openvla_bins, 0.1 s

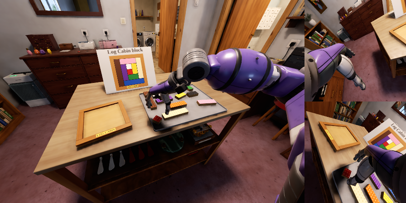R 24 28 437, 0 80 60, -83 -33 45, 70, tips 15 3 124, 24 87 126, 6 90 125, -10 41 66. L -481 116 63, 0 79 61, 58 49 -65, 96, tips 15 12 123, 21 -106 124, 4 -106 125, -12 -107 122. Base. Head -35 37. Camera 376, 0 -79 -61

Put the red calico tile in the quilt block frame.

128 131 130 128 128 128 149 128 128 128 128 128 128 128 128 128 128 128 128 128 128 128 128 128 128 255 128 128 128 128 128 128 128 128 128 128 128 128 128 128 128 128 128
